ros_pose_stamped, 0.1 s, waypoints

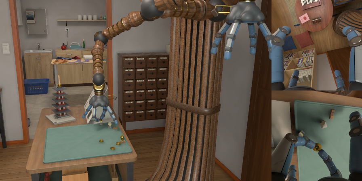R 405 -383 67, 0 -1 -100, 94 35 -1, 21, tips 0 -20 163, 127 0 172, 0 20 163, -129 0 171. L 471 564 607, 0 0 -100, 0 -100 0, 195, tips 0 110 179, 110 0 179, 0 -110 179, -110 0 179. Base. Camera 1467 983 721, -69 -67 -25, -70 72 1
right_pose: {position: {x: 0.4049, y: -0.3828, z: 0.0672}, orientation: {x: 0.569, y: 0.822, z: -0.004, w: 0.001}}
right_gripper: {position: 0.0209}
right_thumb: {thumb_x: 0.0000, thumb_y: -0.0200, thumb_z: 0.1633}
right_index: {index_x: 0.1267, index_y: 0.0000, index_z: 0.1724}
right_middle: {middle_x: 0.0004, middle_y: 0.0205, middle_z: 0.1634}
right_ring: {ring_x: -0.1290, ring_y: -0.0001, ring_z: 0.1711}
left_pose: {position: {x: 0.4713, y: 0.5637, z: 0.6072}, orientation: {x: 1.000, y: 0.000, z: 0.000, w: 0.000}}
left_gripper: {position: 0.1954}
left_thumb: {thumb_x: 0.0000, thumb_y: 0.1098, thumb_z: 0.1788}
left_index: {index_x: 0.1098, index_y: 0.0000, index_z: 0.1788}
left_middle: {middle_x: 0.0000, middle_y: -0.1098, middle_z: 0.1788}
left_ring: {ring_x: -0.1098, ring_y: 0.0000, ring_z: 0.1788}
base: {forward: 0.0000, left: 0.0000, turn_left: 0.000}

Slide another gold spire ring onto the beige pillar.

right_pose: {position: {x: 0.4609, y: -0.4260, z: 0.1172}, orientation: {x: 0.570, y: 0.822, z: 0.003, w: 0.000}}
right_gripper: {position: 0.0064}
right_thumb: {thumb_x: 0.0000, thumb_y: -0.0146, thumb_z: 0.1597}
right_index: {index_x: 0.1263, index_y: 0.0000, index_z: 0.1726}
right_middle: {middle_x: 0.0002, middle_y: 0.0121, middle_z: 0.1579}
right_ring: {ring_x: -0.1303, ring_y: -0.0001, ring_z: 0.1709}
left_pose: {position: {x: 0.4716, y: 0.5634, z: 0.6077}, orientation: {x: 1.000, y: 0.000, z: 0.000, w: 0.000}}
base: {forward: -0.0002, left: 0.0004, turn_left: 0.000}
